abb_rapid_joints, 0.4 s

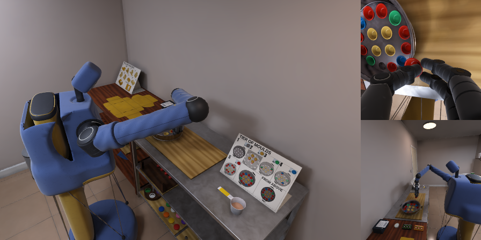R joints 117 30 -112 118 -58 19 -95, 651 -5 146, -3 24 -97, 10 -97 -24, 0, tips 0 -10 176, 15 9 177, -15 8 177. Torso joints 585. Base. Camera 60 -1252 1093, 39 76 -52, 90 -44 2
MoveAbsJ [117.3,29.8,-112.2,118.2,-57.8,18.6,-95.0], vmax, fine, tool0;
g_MoveTo 0.0;
Set_thumb [0.0,-9.6,176.0];
Set_index [15.2,8.6,177.4];
Set_middle [-15.2,8.4,177.5];
Set_torso [584.7];
Set_base [0.0,0.0,0.0];

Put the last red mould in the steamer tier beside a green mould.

MoveAbsJ [116.5,21.3,-109.2,117.7,-56.1,20.0,-97.3], vmax, fine, tool0;
Set_thumb [0.0,-6.0,174.6];
Set_index [15.2,6.0,176.3];
Set_middle [-15.2,5.6,176.5];
